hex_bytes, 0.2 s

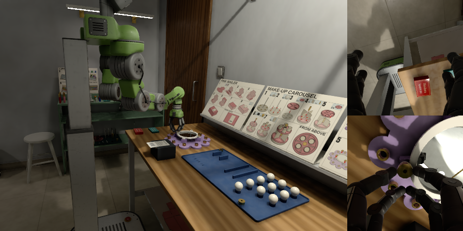R 33 467 1417, 0 100 0, 92 0 -39, 23, tips 18 -20 146, 18 19 147, -18 8 147, -18 -6 147. L -337 389 1698, 0 100 0, 99 0 11, 126, tips 18 74 147, 18 -74 147, -18 -74 147, -18 74 147. Base. Camera 539, 1 25 97, 100 -4 0

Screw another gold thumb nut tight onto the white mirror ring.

800800800800800800FFF8008F47948006B07598006D273380093772D800800800800800800000800800800800800800800800800800800800800800800
